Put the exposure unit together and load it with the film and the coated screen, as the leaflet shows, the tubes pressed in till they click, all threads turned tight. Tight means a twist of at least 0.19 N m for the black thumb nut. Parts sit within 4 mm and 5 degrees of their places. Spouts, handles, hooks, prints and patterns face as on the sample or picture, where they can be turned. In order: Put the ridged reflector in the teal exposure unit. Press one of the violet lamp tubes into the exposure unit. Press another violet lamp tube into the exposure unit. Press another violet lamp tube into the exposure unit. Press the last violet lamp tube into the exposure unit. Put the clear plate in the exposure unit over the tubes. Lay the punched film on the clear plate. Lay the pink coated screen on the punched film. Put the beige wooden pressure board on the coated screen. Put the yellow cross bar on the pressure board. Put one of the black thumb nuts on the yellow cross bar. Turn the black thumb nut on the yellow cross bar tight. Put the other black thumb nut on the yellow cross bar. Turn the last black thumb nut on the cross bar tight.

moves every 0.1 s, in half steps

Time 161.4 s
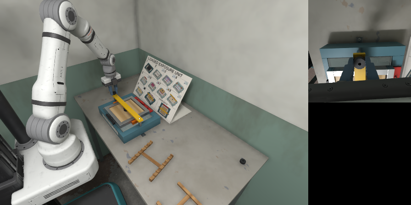C537 R432656476500600499583501556023e415529415

R500500500500610500500
R500500500500602500510
R500500500500566500508
R500500500500526500500
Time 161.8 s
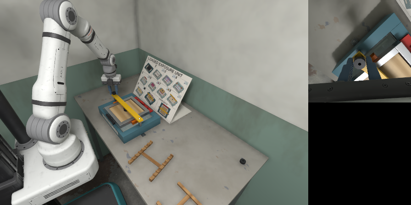C537 R432656476500600499600500492031e415529415

hold
hold
hold
R500498500500456500500
R500498500500410500500
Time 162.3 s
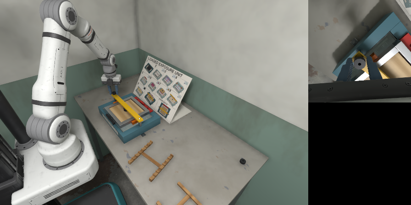C537 R432656476500600499600500501031e415529415

R500500500500390500500
R500500500500390500500
R500500500500390500500
R501500498500390500500
